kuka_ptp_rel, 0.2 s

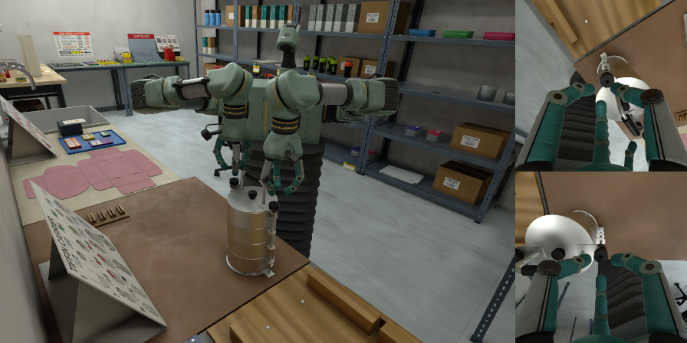R joints 103 34 -80 112 -119 128 19, 427 -138 1130, 0 0 -100, -96 -28 0, 34, tips 0 -25 147, 22 12 146, -22 12 147. L joints 110 8 -95 72 -109 115 -19, 534 -5 1134, -1 0 -100, 71 -71 -1, 26, tips 0 24 147, 17 -10 147, -16 -10 147. Torso joints 399. Base. Camera 1208 -12 1499, -90 -7 -43, -9 100 4

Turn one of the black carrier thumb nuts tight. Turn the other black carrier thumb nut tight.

R: PTP_REL {A1 0.02, A2 -0.07, A3 0.03, A4 0.05, A5 0.00, A6 0.03, A7 0.10}
R: GRIP(34.2)
L: PTP_REL {A1 0.21, A2 -0.39, A3 -0.30, A4 -0.45, A5 -0.01, A6 0.25, A7 0.07}
L: GRIP(11.3)
L: SET_thumb({thumb_x 0.0, thumb_y -2.6, thumb_z -2.9})
L: SET_index({index_x -10.9, index_y 6.3, index_z -5.0})
L: SET_middle({middle_x 10.2, middle_y 6.3, middle_z -5.1})
